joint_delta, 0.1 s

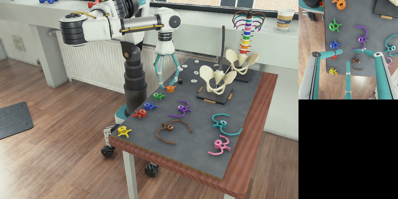R joints 110 77 -103 125 -92 93 -110, 388 -321 904, 4 -10 -99, 92 -37 8, 45, tips 0 -29 200, 25 14 200, -25 15 200. Torso joints 292. Base. Camera 816 -1170 1451, -43 71 -55, 87 50 -4

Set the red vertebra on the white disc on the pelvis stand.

R466625480556427454367501t500500500i500500500m500500500 B500500500
